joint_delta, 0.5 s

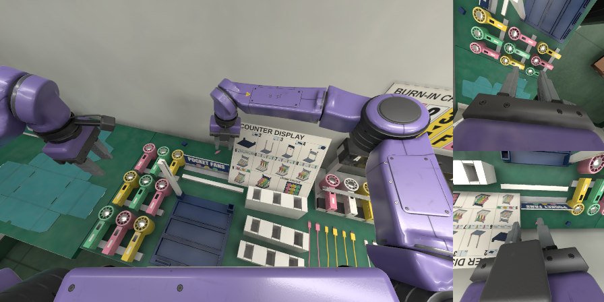R joints 103 16 75 86 77 91 42, 505 10 266, 0 6 -100, 3 100 6, 36. L joints 116 87 85 130 56 133 -94, 359 329 375, 0 0 -100, -100 0 0, 40. Torso joints 836. Base. Head 0 54. Camera 123 0 762, 58 0 -81, 0 -100 0

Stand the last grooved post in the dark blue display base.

R451373424397496489108500 L500500500500501500500500 B500500500
